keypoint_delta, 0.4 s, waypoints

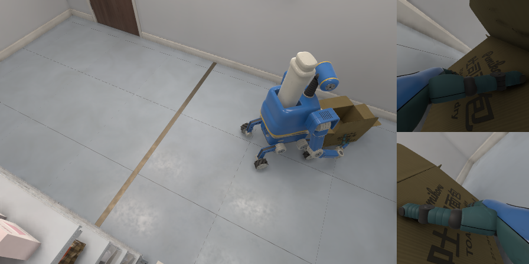R 1358 1818 1177, 1 4 100, 96 28 -2, 96, tips 106 -1 81, 25 130 110, 6 140 113. L 1307 1817 1402, 45 3 -89, -85 -28 -44, 96, tips 106 0 82, 24 -127 113, 5 -138 115. Base. Camera 1959, 0 83 56, 100 0 0

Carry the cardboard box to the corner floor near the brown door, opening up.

R500540510495507497495505501t495496506i500500501m499494504 L504540488494508499496506496t497503504i499502501m500504503 B500500500
